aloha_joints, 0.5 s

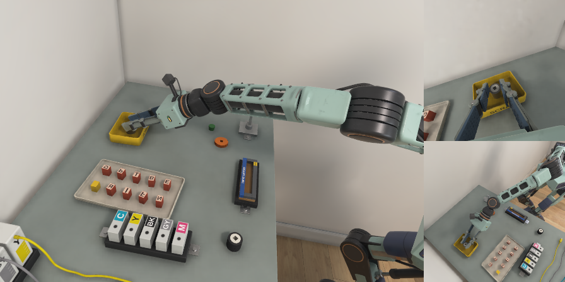R joints -44 74 -51 58 118 27 103, 851 354 843, 77 39 -51, 45 -89 1, 30. Torso joints 244. Base. Camera 254 765 1364, 46 -63 -63, -75 -65 10
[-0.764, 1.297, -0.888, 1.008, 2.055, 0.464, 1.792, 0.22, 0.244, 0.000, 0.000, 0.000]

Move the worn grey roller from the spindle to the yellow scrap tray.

[-0.768, 1.297, -0.896, 1.013, 2.061, 0.468, 1.792, 0.31, 0.244, 0.000, 0.000, 0.000]
